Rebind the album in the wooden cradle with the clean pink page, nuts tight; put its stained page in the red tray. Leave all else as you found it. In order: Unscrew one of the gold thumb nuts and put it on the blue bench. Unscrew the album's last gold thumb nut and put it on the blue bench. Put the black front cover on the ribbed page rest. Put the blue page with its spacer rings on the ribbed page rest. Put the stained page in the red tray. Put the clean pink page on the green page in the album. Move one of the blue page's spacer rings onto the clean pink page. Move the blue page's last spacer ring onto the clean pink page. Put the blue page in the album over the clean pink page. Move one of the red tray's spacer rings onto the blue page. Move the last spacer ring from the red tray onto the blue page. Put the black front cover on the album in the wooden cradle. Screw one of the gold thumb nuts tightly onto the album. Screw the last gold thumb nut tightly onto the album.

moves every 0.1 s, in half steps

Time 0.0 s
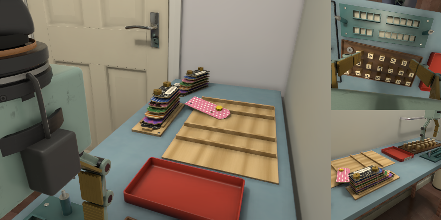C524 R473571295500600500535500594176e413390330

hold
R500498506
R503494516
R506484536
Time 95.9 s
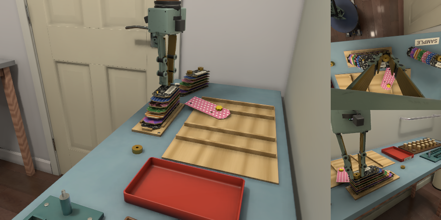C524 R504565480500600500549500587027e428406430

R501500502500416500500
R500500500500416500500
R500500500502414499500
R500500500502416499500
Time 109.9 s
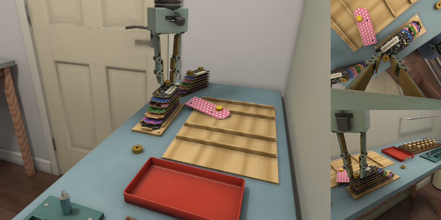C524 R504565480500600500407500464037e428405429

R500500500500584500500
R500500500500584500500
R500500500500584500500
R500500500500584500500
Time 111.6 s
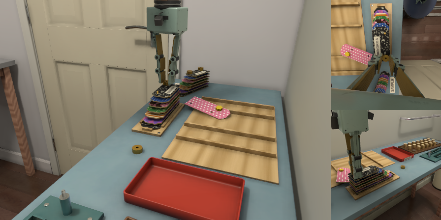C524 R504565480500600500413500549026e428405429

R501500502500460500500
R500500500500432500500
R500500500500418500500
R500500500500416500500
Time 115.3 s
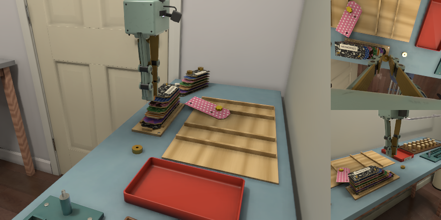C524 R492559424501600502467502406026e416388397

R485536431494534502500
R489552449496534501500
R494572470496532501500
R497584484498532501500
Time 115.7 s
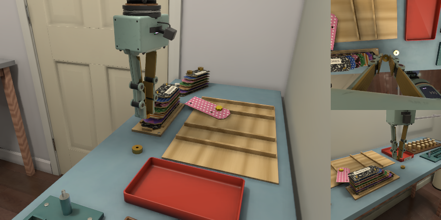C524 R489569413500600501445501416026e421390393

R501584496497528499500
R499568498497522499500
R497550499499516498500
R498536501499510498500
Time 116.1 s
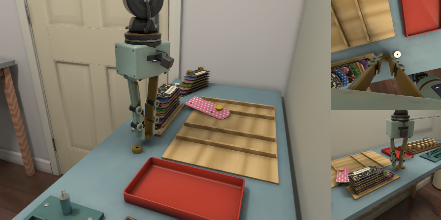C524 R489584412500600500432500427026e432397396

R500522500
R503514501500502500511
R500508500
hold
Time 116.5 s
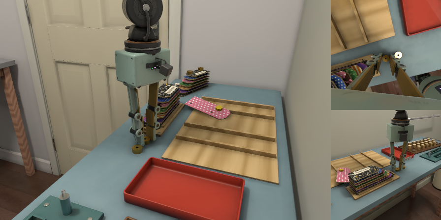C524 R489587412500600500430500429037e434399397

hold
hold
hold
R500488500
R500474500500500500540
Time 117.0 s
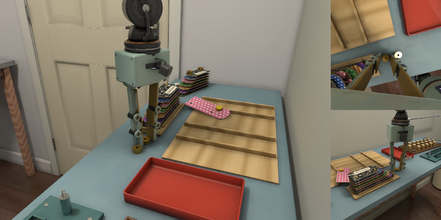C524 R489587412500600500430500428037e434399397

R500456500500508500500
R502442499500518500500
R501424502500528500500
R503410508500536500500
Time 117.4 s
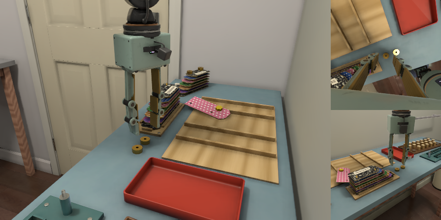C524 R490577412500600500424500435058e425393395

R505414521501540502500
R511430538501540502500
R518456564501540502500
R523474585501542502500
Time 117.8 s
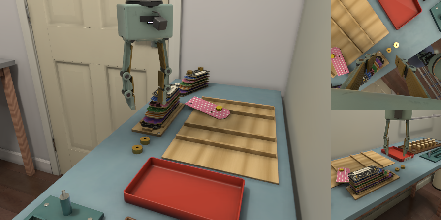C524 R492560420501600500408501461077e416388396

R529490607501546502500
R533498620500548500500
R535502625500546500500
R535502625502546499500
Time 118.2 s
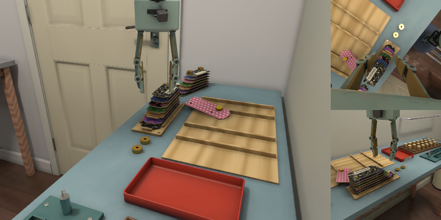C524 R498559443500600498400500494077e420393408

R531506614504542499500
R526510599504540499500
R520518576504534499500
R515524554506528498500
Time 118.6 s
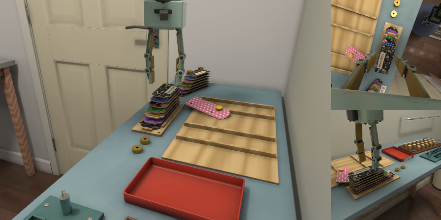C524 R503560463499600498403500523077e425400420

R509526531506520498500
R505520513504512499500
R501512504
hold
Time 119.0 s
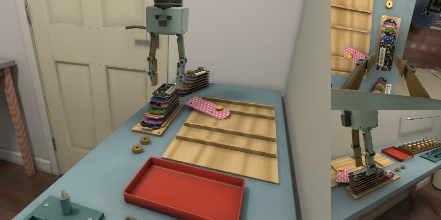C524 R504564468499600499405500533077e428402423

hold
hold
hold
hold
hold
